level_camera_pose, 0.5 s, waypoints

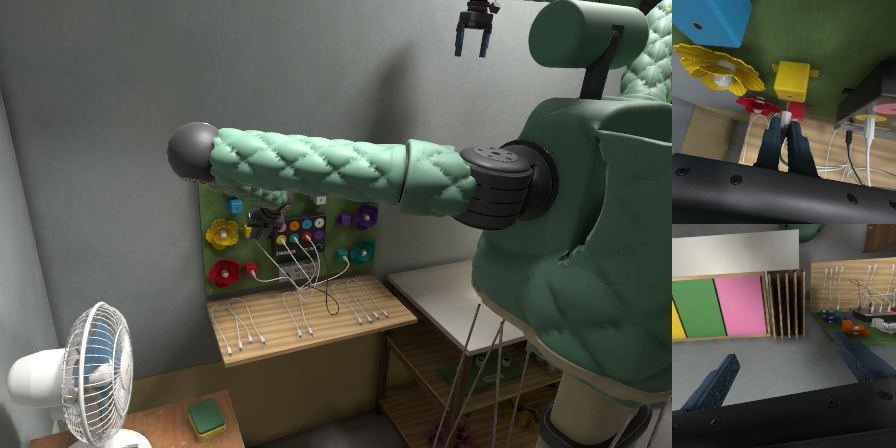R 445 23 1576, 0 100 0, -83 0 -56, 110. L -238 622 1365, -42 80 43, 88 25 40, 10. Base. Camera 906, 2 38 92, 100 -5 0
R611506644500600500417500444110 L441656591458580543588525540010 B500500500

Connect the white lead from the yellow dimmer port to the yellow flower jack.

L439655595458580543588525540000
